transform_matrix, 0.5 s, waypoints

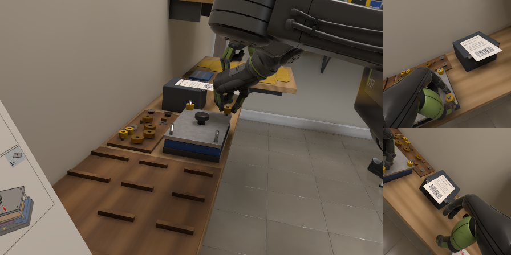R 384 -365 113, 0 0 -100, 97 26 0, 43, tips 15 18 125, 24 75 126, 6 76 125, -10 40 66, -22 39 60. L 388 -145 65, 1 -33 -94, -100 1 -2, 6, tips 16 -31 124, 15 -60 126, 6 -44 66, -10 -42 58, -21 -41 53. Base. Camera 330 717 327, 15 -92 -35, -98 -20 10
right matrix: -0.255 0.967 0.000 0.384 0.967 0.255 -0.003 -0.365 -0.003 -0.001 -1.000 0.113; gripper: 0.043; thumb: 0.015 0.018 0.125; index: 0.024 0.075 0.126; middle: 0.006 0.076 0.125; ring: -0.010 0.040 0.066; little: -0.022 0.039 0.060
left matrix: -0.016 -1.000 0.011 0.388 -0.943 0.011 -0.333 -0.145 0.333 -0.016 -0.943 0.065; gripper: 0.006; thumb: 0.016 -0.031 0.124; index: 0.015 -0.060 0.126; middle: 0.006 -0.044 0.066; ring: -0.010 -0.042 0.058; little: -0.021 -0.041 0.053
base: 0.000 0.000 0.000

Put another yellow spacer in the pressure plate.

right matrix: -0.255 0.967 0.000 0.383 0.967 0.255 -0.002 -0.366 -0.002 -0.001 -1.000 0.112; index: 0.024 0.076 0.125; little: -0.021 0.039 0.060
left matrix: -0.016 -1.000 0.011 0.389 -0.943 0.011 -0.333 -0.144 0.333 -0.016 -0.943 0.059; gripper: 0.003; thumb: 0.016 -0.033 0.124; index: 0.015 -0.059 0.125; ring: -0.010 -0.042 0.059; little: -0.021 -0.042 0.052
